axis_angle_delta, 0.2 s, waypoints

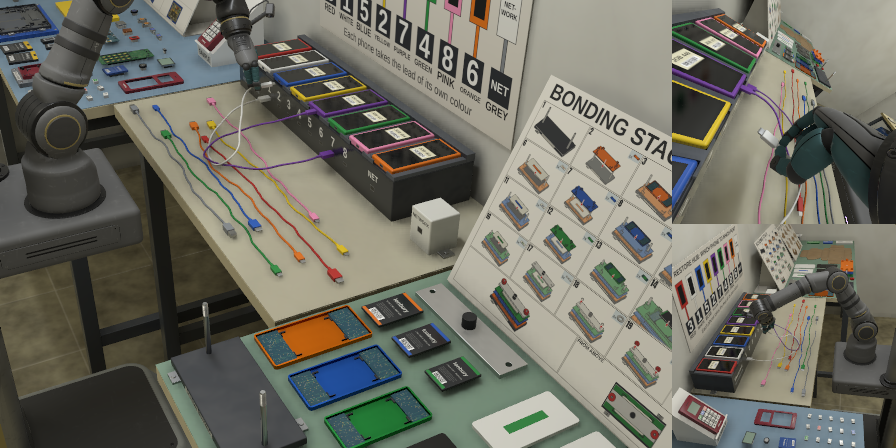R 481 45 112, 20 -6 -98, -36 -93 -1, 0, tips 15 32 90, 16 43 92, 5 38 53. Base. Camera -146 -1436 802, 41 74 -54, 88 -47 2

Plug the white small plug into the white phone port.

position: 0.6 7.0 -0.1; rotation: -0.01 0.00 1.00 11.8; thumb: 0.1 1.0 -0.6; index: 0.2 -1.0 -0.6; middle: 0.0 0.0 -0.1
